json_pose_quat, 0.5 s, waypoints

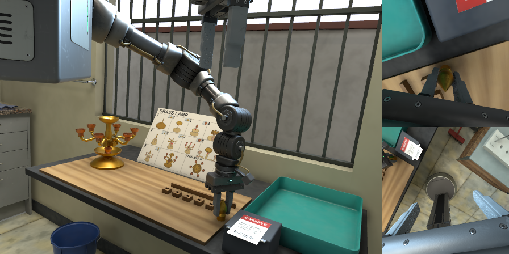R 350 -164 466, 0 0 -100, 0 -100 0, 110. L 521 160 42, 0 0 -100, -98 -22 0, 29. Camera 215 -570 437, 24 95 -18, 97 -23 8
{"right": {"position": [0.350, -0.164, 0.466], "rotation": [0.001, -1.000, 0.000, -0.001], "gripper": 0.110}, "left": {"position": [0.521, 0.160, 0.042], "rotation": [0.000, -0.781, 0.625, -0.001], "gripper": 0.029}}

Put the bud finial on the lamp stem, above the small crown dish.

{"right": {"position": [0.351, -0.164, 0.466], "rotation": [0.001, -1.000, 0.001, -0.001]}, "left": {"position": [0.519, 0.201, 0.085], "rotation": [0.002, -0.855, 0.518, -0.001], "gripper": 0.001}}
